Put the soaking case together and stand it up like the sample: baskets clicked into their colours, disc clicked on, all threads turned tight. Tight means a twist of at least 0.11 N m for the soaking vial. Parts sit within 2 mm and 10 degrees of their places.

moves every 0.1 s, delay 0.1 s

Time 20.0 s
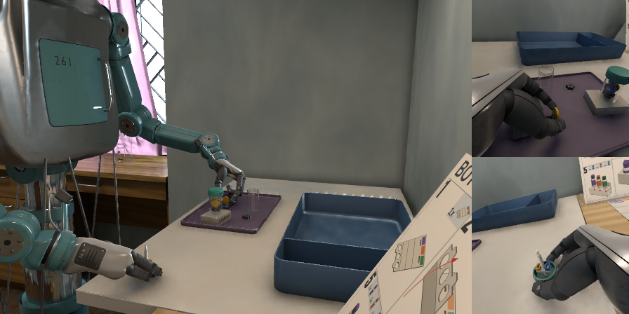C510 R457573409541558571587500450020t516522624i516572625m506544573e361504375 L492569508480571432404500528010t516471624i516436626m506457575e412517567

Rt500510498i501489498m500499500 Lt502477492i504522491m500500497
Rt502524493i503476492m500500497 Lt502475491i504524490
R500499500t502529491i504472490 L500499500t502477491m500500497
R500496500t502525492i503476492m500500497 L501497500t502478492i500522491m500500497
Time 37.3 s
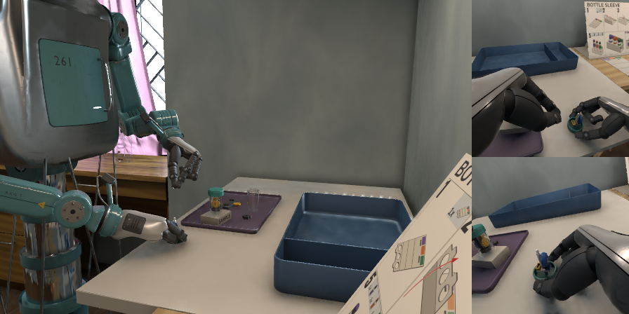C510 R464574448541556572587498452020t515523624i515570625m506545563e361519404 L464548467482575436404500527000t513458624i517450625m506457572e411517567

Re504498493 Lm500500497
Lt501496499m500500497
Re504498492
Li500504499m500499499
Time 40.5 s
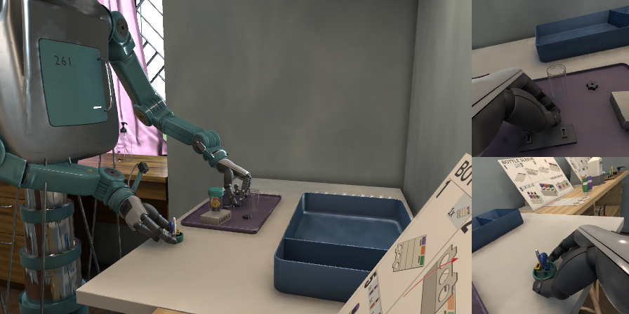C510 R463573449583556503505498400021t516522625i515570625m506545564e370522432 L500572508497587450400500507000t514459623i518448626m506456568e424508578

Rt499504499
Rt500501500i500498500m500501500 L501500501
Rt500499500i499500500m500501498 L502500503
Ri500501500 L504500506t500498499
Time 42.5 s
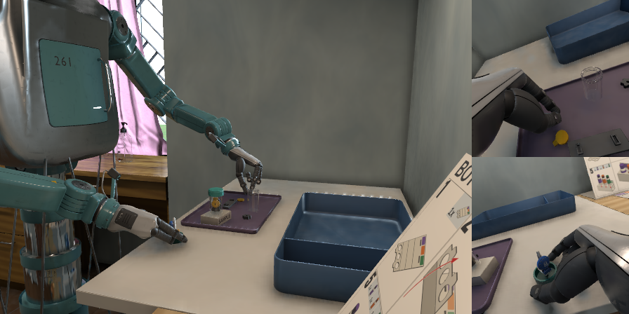C510 R464573448556557561575497434033t515514624i515579625m506544574e367517396 L509565521497595470401501512000t514459623i518448626m506456568e433500585

R502500498501482500500e503494487 L500489499518505497500
R503500497500482500500e504495489 L500489499518505497500
R502500498500481500500 L500489499518504498500
R503499499500481500500 L500493499512503499500
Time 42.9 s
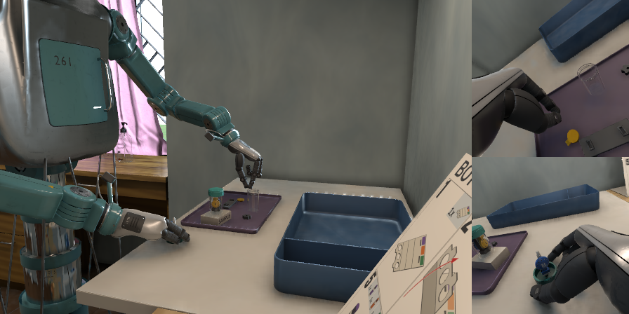C510 R464573448537557573590497456033t515514624i515579625m506544574e369515391 L509561522500600496402501519000t514459623i518448626m506456568e436500582

R503500499500481500500 L500497499
R503500499500481500500
R503500499500481500500
R503500499500481500500
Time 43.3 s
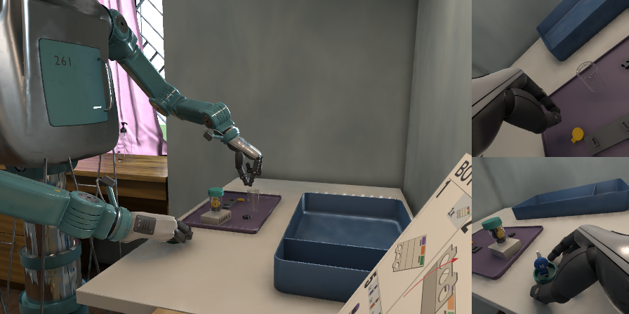C510 R465573448516557581598497482032t515514624i515579625m506544574e376512388 L509560522500600500402500521000t514459623i518448626m506456568e437500581

R503500499500482501500
R503500500500482501500
R503500501500481500500
R503500501500481500500
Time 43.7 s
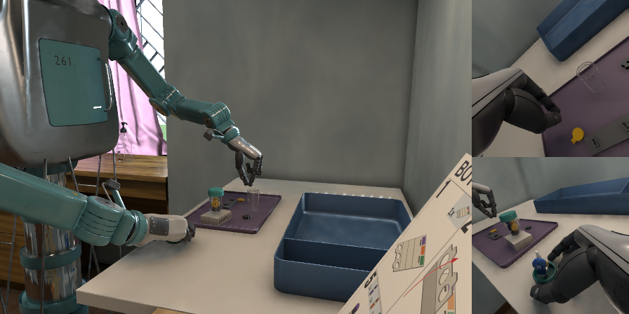C510 R465573448494557582600498509032t515514624i515579625m506544574e386511389 L509560522500600500402500521000t514459623i518448626m506456568e437500581

R503500500500481500500
R503500500500481500500
R503500501500482501500
R503502501500485501500
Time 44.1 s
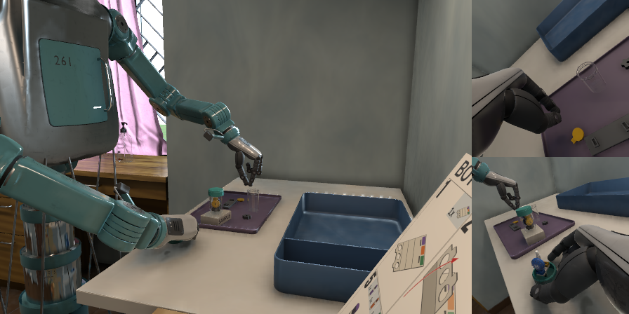C510 R465573448472556578593498536032t515514624i515579625m506544574e399508394 L509560522500600500402500521000t514459623i518448626m506456568e437500581

R502502501500488500500
hold
R500501500499498500500
hold
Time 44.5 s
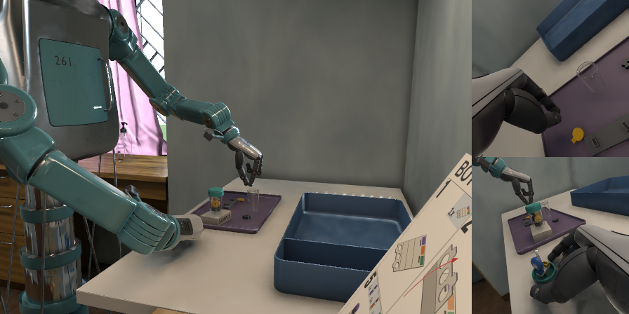C510 R465574448464556574589498546032t516514624i515579625m506544574e407506399 L509560522500600500402500521000t514459623i518448626m506456568e437500581

Rt499500500
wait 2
Rt498499500
Re498504504
Rt498503500i500496500 L500501500499499500500
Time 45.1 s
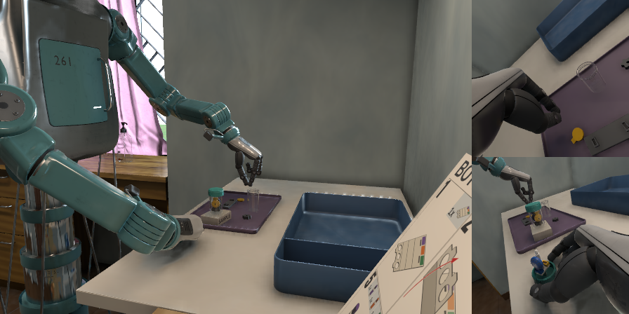C510 R466574448463557574589498546032t516514624i515579625m506544574e406506399 L509560522500600500402500521000t514459623i518448626m506456568e437500581

Rt499505500i500495500 L498502499498496500500t501500500i500499500m500501502
Ri500495500 L495504498495492500500t500505500i499495500m500501504
R500500500t499505500i500495500 L492507497492488500500t500507500i499492500m500500505
Rt499504500i500495500 L490508496490485500500t500506501i498494500m500500504
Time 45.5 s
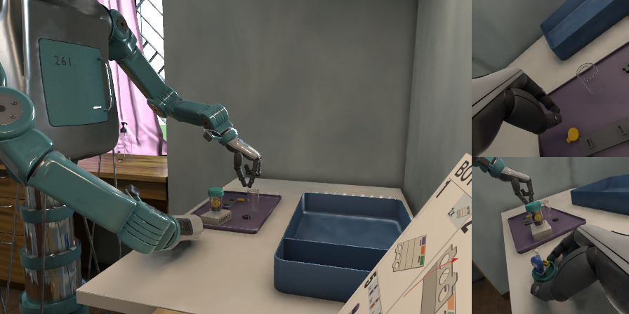C510 R465574448463557574589498546027t517517625i515574626m506544574e406507399 L507561521500600495401501513000t515461623i518446626m506457571e435501581

Rt499504500 L490509496490484501500t500503501
Rt499505500 L491510497491486501500
Rt499507499i501493499 L494514498494491500500
R500500500500502500500t499512497i501487497m500500497 L496517499497495500500t501499500
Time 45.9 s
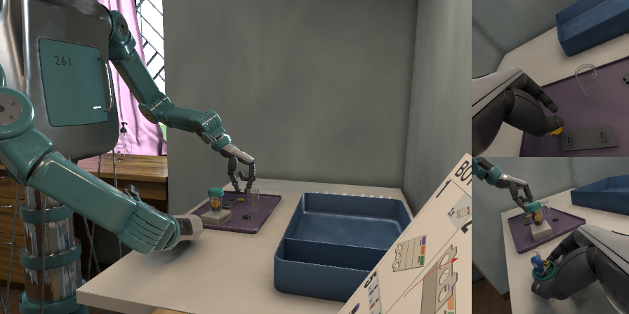C510 R465574448463557574589498546021t517521625i515571626m506544574e406507399 L503566519502598480400500491002t515466624i516441626m506457574e427507578

R499500499500509500500t499509498i501489498 L499516499
R498499499500515500500m500500497 L500512499
R496499499500518500500t500509499i501490498m500500497 L500507500t500499500
R496499500501519499500m500500497 L500505501
